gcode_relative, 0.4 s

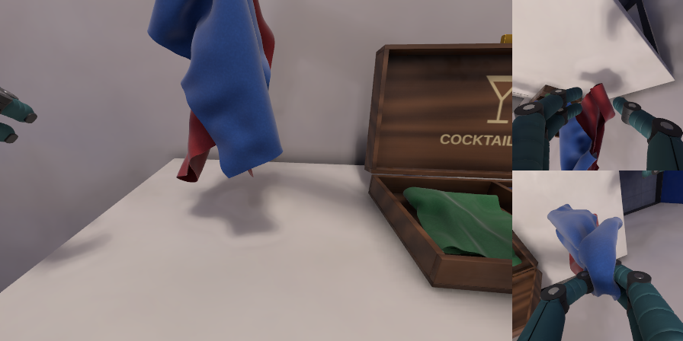R 511 72 350, 27 20 -94, 22 94 26, 0, tips 0 -2 145, 12 3 148, -12 3 147. L 406 259 178, 44 -55 -71, 78 63 -1, 39, tips 0 28 145, 12 -27 146, -12 -28 147. Base. Head 6 22. Camera 200 9 213, 92 9 -37, 10 -99 0

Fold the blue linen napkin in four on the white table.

T1 G91 G1 X-0.6 Y2.1 Z3.5 A1.5 B1.1 C-6.7 S0.0
T2 G91 G1 X0.0 Y0.0 Z0.0 A0.0 B0.0 C0.0 S38.5
